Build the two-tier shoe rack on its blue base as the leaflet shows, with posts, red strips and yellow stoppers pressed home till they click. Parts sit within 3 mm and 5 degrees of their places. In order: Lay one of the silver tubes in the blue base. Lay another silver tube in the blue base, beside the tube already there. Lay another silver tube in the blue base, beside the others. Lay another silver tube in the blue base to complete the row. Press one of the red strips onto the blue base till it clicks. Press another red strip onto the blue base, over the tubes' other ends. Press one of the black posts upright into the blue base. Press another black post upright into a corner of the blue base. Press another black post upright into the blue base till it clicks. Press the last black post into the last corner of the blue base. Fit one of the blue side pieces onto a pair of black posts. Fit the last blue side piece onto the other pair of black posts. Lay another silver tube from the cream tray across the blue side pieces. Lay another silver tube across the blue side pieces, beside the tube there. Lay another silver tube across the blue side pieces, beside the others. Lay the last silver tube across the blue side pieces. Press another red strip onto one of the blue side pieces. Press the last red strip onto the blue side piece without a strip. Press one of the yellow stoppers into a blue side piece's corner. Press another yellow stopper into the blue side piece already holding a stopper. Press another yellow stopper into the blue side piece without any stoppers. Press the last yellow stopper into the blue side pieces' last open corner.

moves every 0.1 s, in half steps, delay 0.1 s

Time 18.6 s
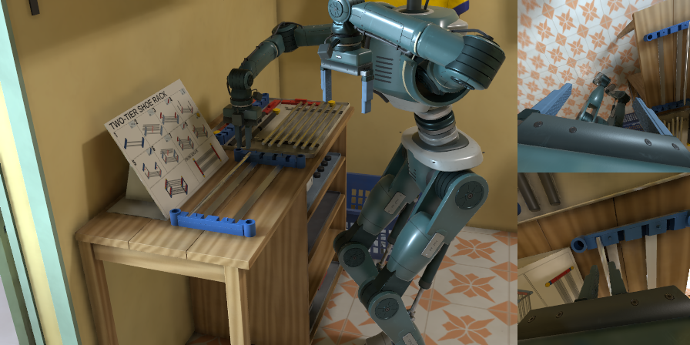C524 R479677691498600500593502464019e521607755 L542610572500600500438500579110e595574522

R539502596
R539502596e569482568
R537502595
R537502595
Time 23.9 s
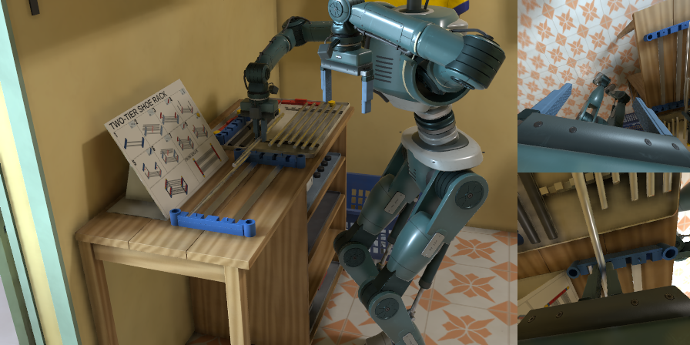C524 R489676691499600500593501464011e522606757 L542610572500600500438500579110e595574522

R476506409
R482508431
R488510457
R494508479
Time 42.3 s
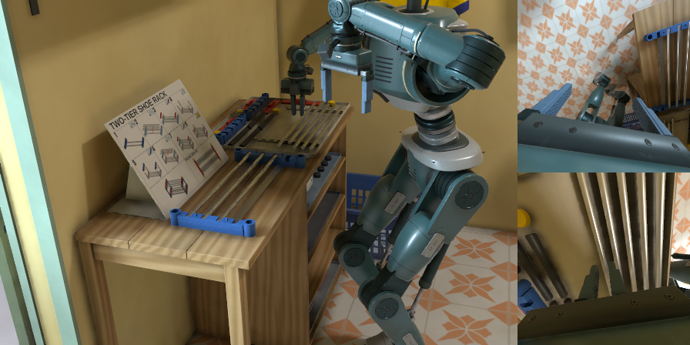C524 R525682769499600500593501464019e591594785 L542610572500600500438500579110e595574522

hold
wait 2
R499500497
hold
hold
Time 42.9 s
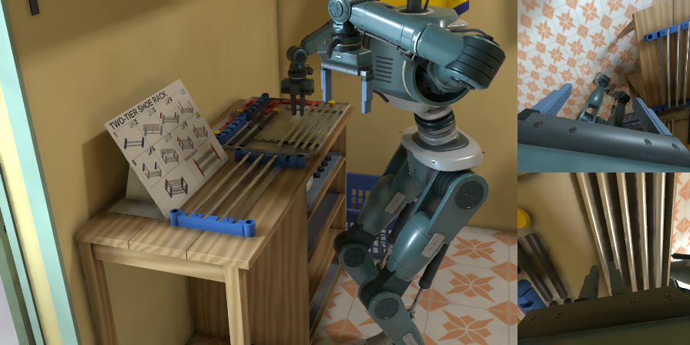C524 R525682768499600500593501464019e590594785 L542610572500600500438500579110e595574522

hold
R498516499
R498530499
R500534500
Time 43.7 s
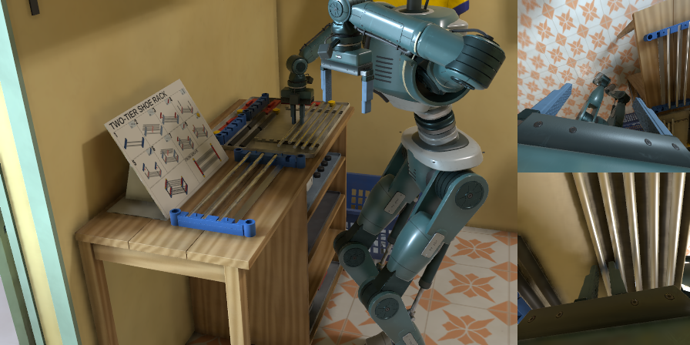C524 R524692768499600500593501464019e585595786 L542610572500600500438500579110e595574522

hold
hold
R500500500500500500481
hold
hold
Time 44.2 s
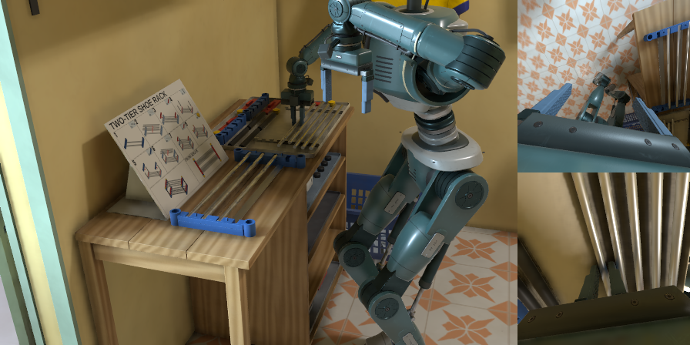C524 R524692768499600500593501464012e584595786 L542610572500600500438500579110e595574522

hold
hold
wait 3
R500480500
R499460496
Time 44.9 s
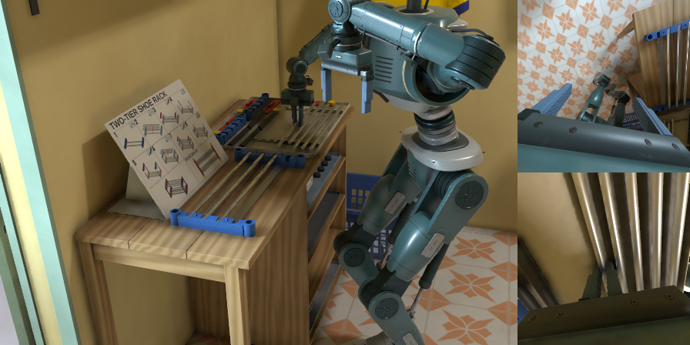C524 R524691768499600500593501464011e585595786 L542610572500600500438500579110e595574522

R494448471
R490448445e498504499
R485460420e479512502
R482474404e455518503
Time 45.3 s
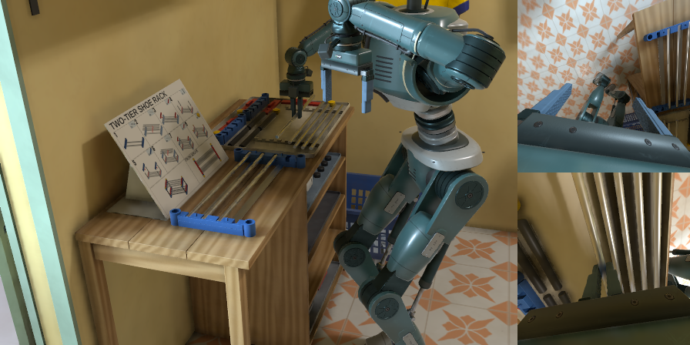C524 R522680757499600500593501464011e585595786 L542610572500600500438500579110e595574522

R479482399
R479488399
R482494398
R482496398
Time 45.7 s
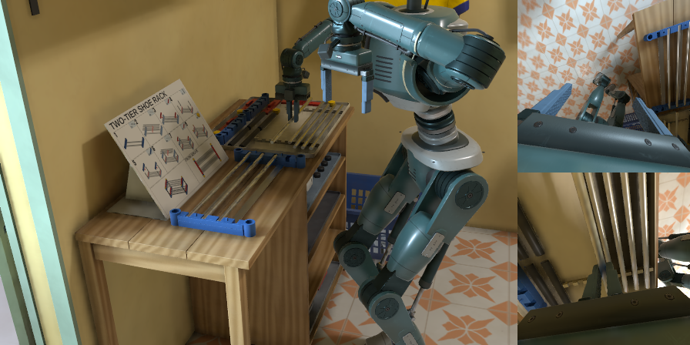C524 R518677734499600500593501464011e569599785 L542610572500600500438500579110e595574522

R482498398
R482498398
R480498397
R479496399
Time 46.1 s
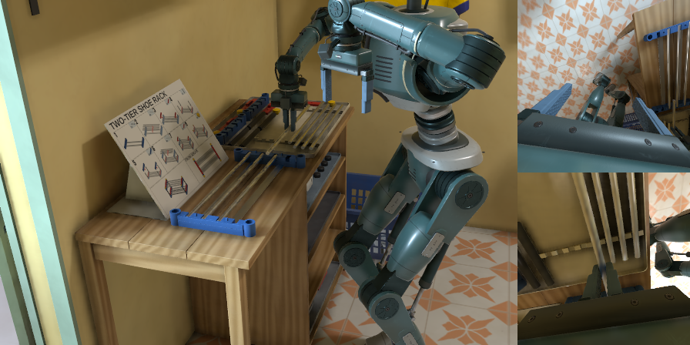C524 R513677708499600500593501464011e546603777 L542610572500600500438500579110e595574522

R482496398e401514434
R482498398e408510427
R480500397
R480500397
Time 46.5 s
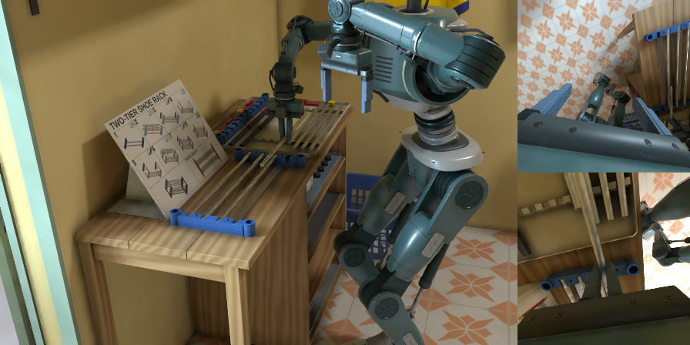C524 R509676688499600500593501464011e525607760 L542610572500600500438500579110e595574522

R481502400
R483506407
R486510431
R491510455e478504455
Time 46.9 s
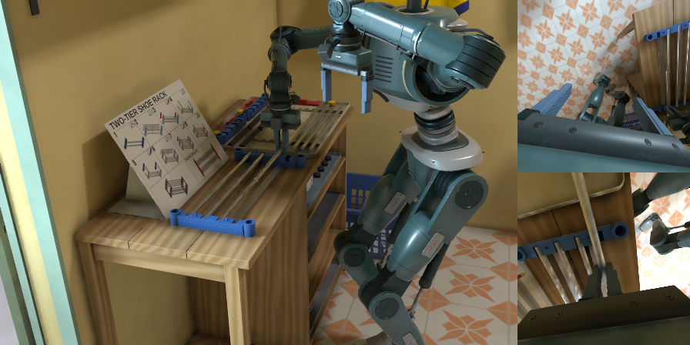C524 R506678669499600500593501464011e513611742 L542610572500600500438500579110e595574522

R496506478497502501500
hold
R500500500500500500500
R499500502
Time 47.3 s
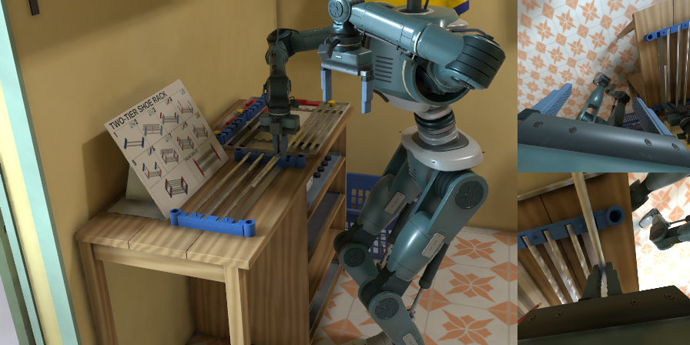C524 R505679666499600499593501463011e512610740 L542610572500600500438500579110e595574522

hold
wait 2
R501500503
hold
hold
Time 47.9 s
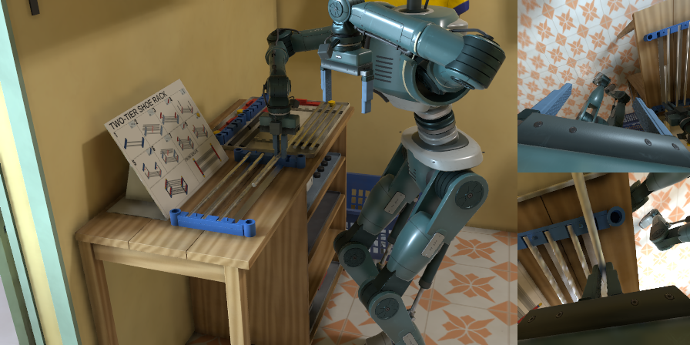C524 R505679666499600499593501463011e512610740 L542610572500600500438500579110e595574522

hold
R490500478
R482500457503500499500
R476500442
R474500437502500501500
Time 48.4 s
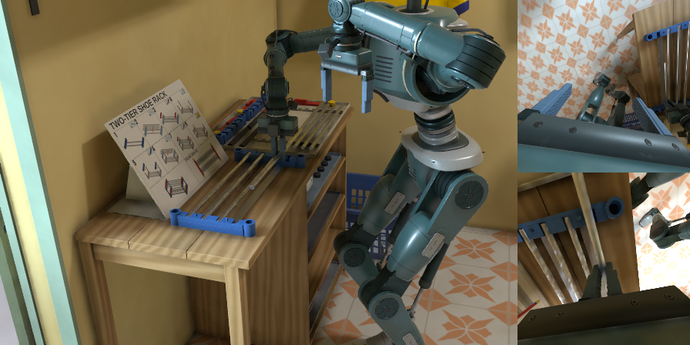C524 R503679660500600501593501463011e509611731 L542610572500600500438500579110e595574522

R475502438502500501500
R477502438503500499500
R477504440
R477506445
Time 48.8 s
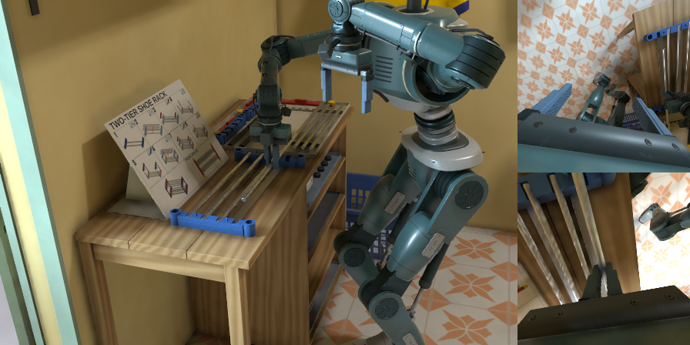C524 R497679646500600503593501463011e506613716 L542610572500600500438500579110e595574522

R482506450
R484508457
R487516469e500502466
R491522481
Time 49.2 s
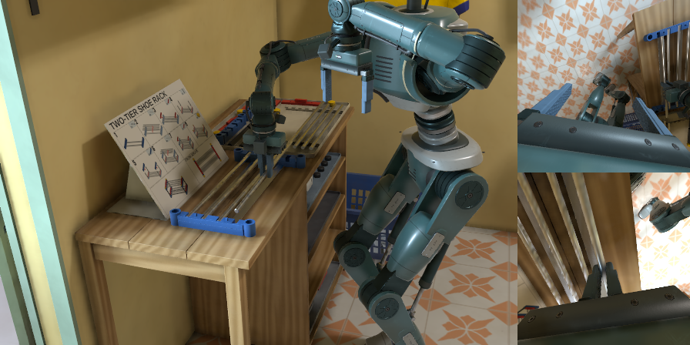C524 R493681636500600502593501463011e506614706 L542610572500600500438500579110e595574522

R496522492
R499522497
R499518496
R497514495
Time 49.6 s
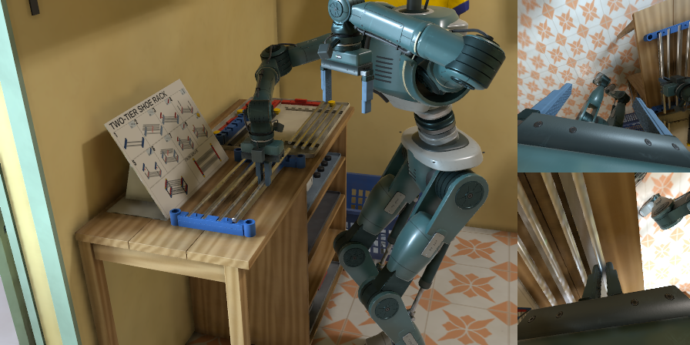C524 R493686634500600502593501463011e507616704 L542610572500600500438500579110e595574522

R499512497
R500512500497500501500
R500512500495500503500
R500510500
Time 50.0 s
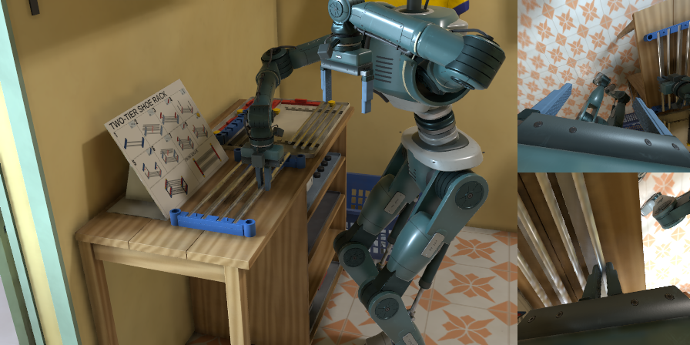C524 R492689633499600501593501464011e507618705 L542610572500600500438500579110e595574522

R500506500497500501500
R500502500500500500500
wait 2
R500502500500500500510
R500502500500500500508
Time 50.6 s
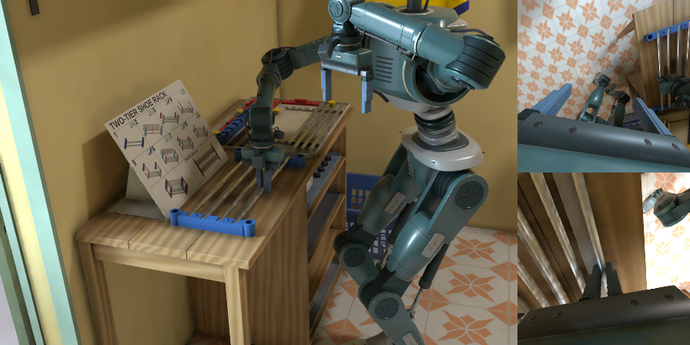C524 R492690633499600499593501464011e507618705 L542610572500600500438500579110e595574522

hold
hold
R502488501
R502468501
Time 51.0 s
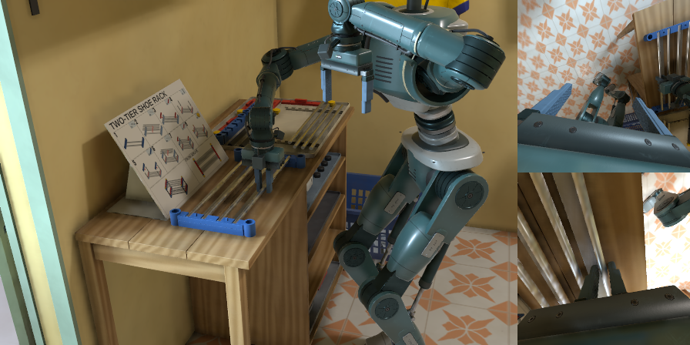C524 R492690633499600500593501464019e507618705 L542610572500600500438500579110e595574522

R503456518500500500540
R508456549500500500540
R514466576500500500539
R519478594e507476597
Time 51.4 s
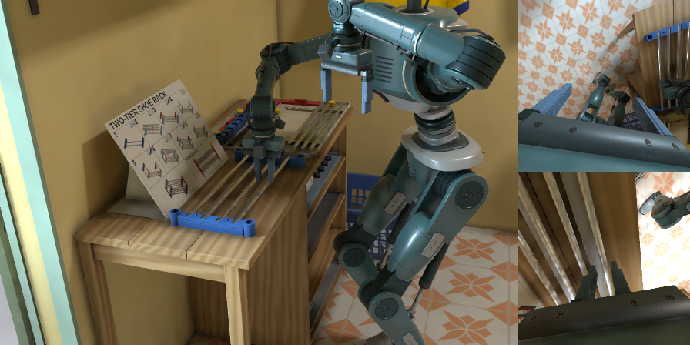C524 R494681640498600499593501464035e506614716 L542610572500600500438500579110e595574522

R520488603
R522492605
R522496605
R522498605
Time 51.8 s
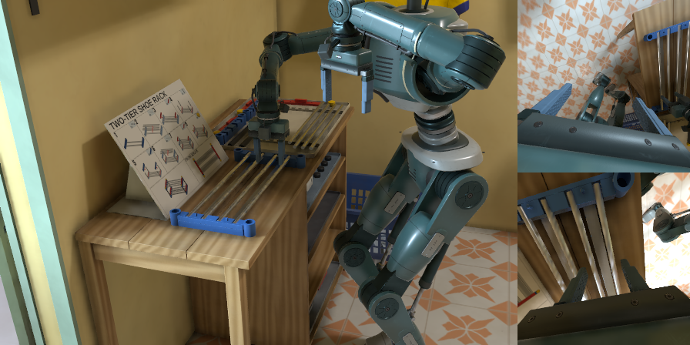C524 R499678666498600499593501464060e512610739 L542610572500600500438500579110e595574522

R522500603
R522500603
R520500603e564480585
R520500605e573480582
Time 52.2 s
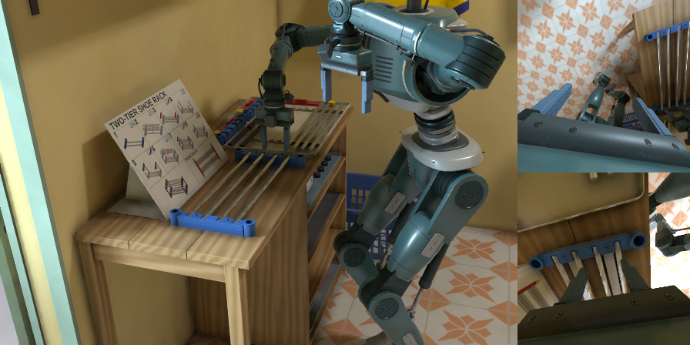C524 R503678686498600499593501464060e525607760 L542610572500600500438500579110e595574522

R520500605e581484576
R522500605e587482569
R522500605e590480560
R520500603
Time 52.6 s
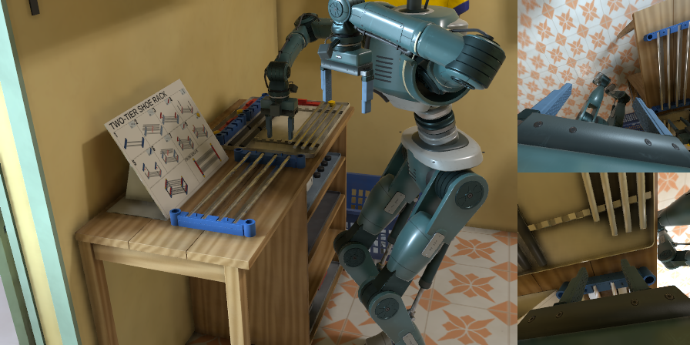C524 R508678713498600499593501464060e544603776 L542610572500600500438500579110e595574522

R520500603
R520500603
R520498605
R520500605
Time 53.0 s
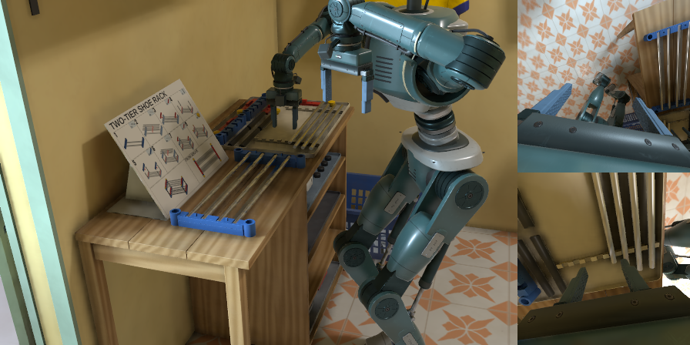C524 R512678733498600500593501464060e566599784 L542610572500600500438500579110e595574522

R522500605
R522500605
R520500605
R520500605e559492500
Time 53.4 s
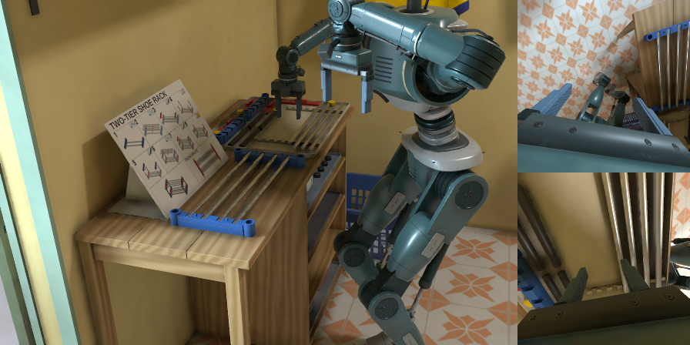C524 R517678757499600500593501464060e583595786 L542610572500600500438500579110e595574522

R520500603e551496497
R520500603e537498497
R520498605
R520500605
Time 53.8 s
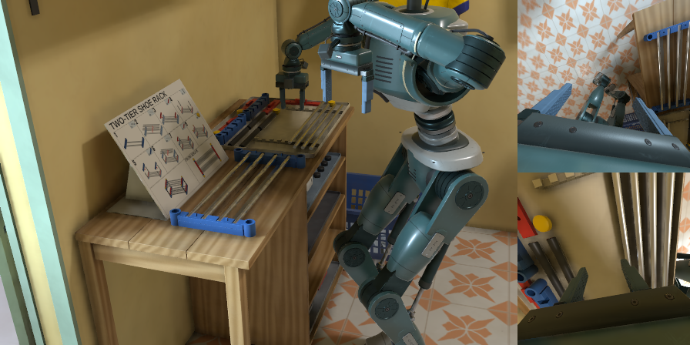C524 R522678783499600500593501464060e592594785 L542610572500600500438500579110e595573522

R522500603
R520500603
R520500605e497510501
R520502605
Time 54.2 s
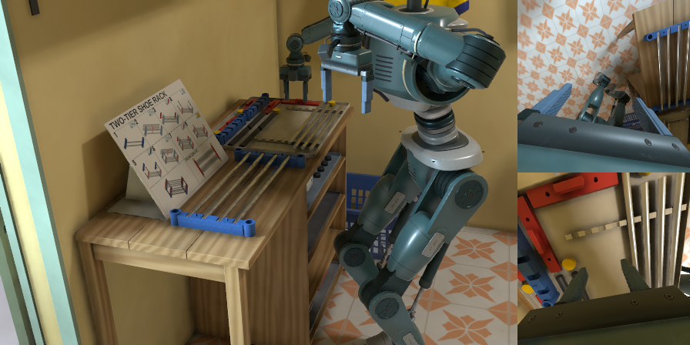C524 R526678803499600500593501464060e593595785 L542610572500600500438500579110e595574522

R520504603
R520506598
R515508584
R512512562
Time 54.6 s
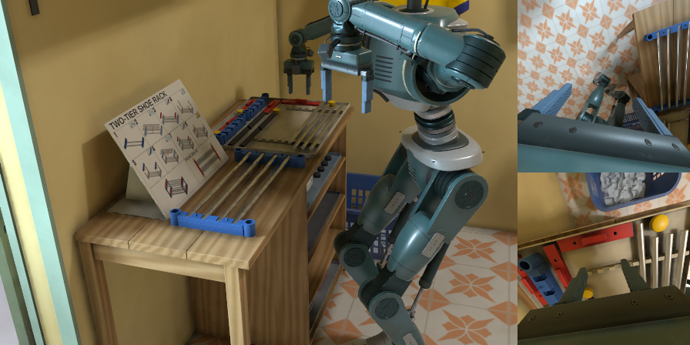C524 R530679825499600499593501464060e587597786 L542610572500600500438500579110e595574522

R508510536
R502504513
hold
hold
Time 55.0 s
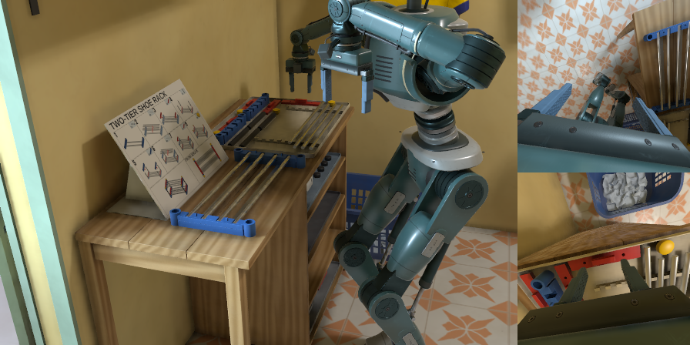C524 R532680832499600500593501464060e585597786 L542610572500600500438500579110e595574522

hold
hold
R500502500
R501502498
hold
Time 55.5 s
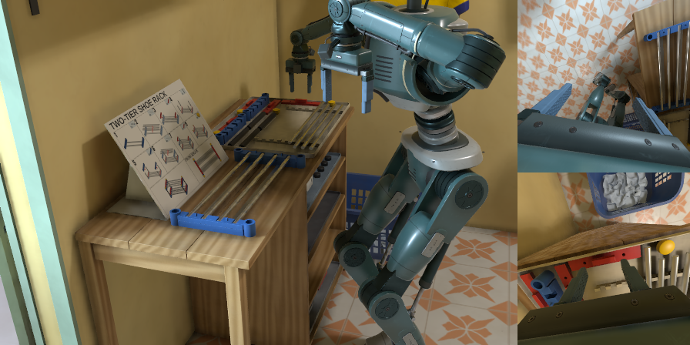C524 R532681832499600500593501464060e585597786 L542610572500600500438500579110e595574522

hold
hold
R500516500
R498530499
R497534501
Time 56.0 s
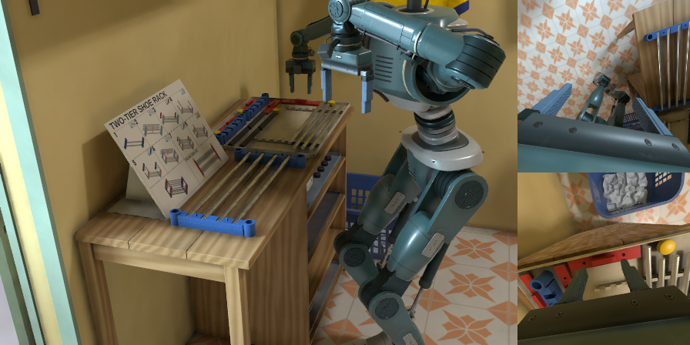C524 R532683832499600500593501464060e583598786 L542610572500600500438500579110e595574522

R498532499
R500528500
R498522499
R500512500
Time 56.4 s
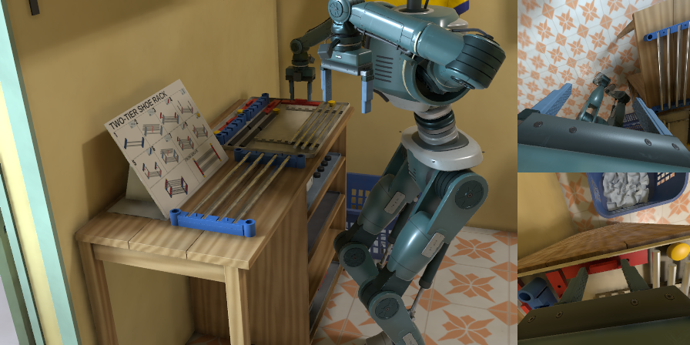C524 R531690832499600500593501464060e579599786 L542610572500600500438500579110e595574522

R500504500
hold
hold
R500500500501500498479
hold
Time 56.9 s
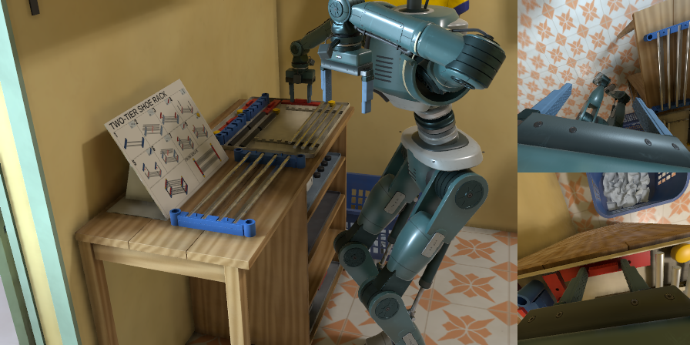C524 R531691832499600500593501464060e579599786 L542610572500600500438500579110e595574522

hold
hold
hold
hold
R501480498
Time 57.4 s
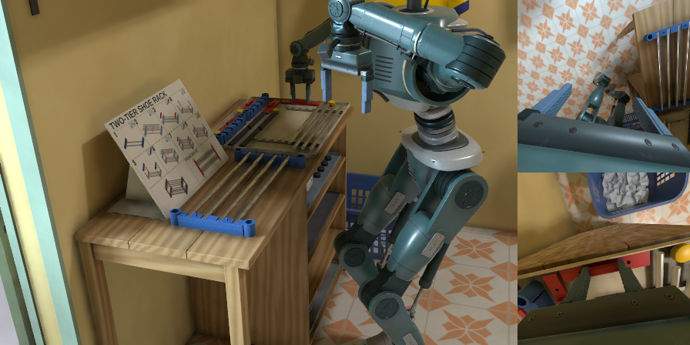C524 R531691832499600500593501464049e579599786 L542610572500600500438500579110e595574522

R500460494
R494456467
R485460434e549490497
R479468412e547494496
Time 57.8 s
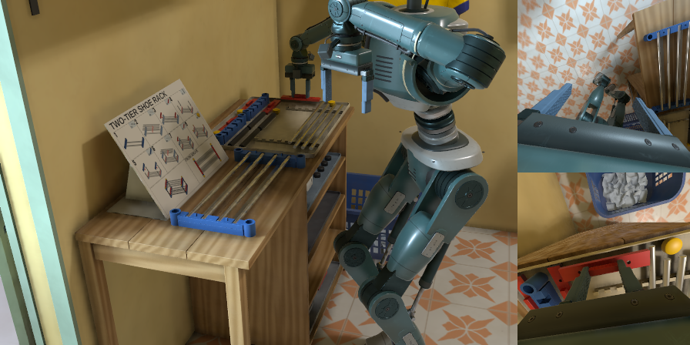C524 R530683826499600501593501464049e587597786 L542610572500600500438500579110e595574522

R476480402e533492496
R475488398
R476492396
R477494394
